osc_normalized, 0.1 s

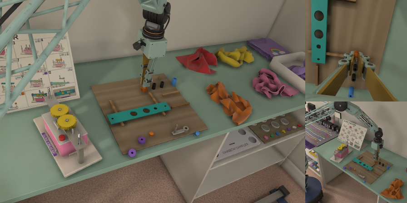R 972 -4 69, 0 0 -100, 65 76 0, 13. Base. Camera 78 -310 780, 72 20 -66, 39 -91 14

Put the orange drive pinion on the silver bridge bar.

[0.000, 0.000, 0.037, 0.000, 0.000, 0.000, 1.00, 0.000, 0.000, 0.000]
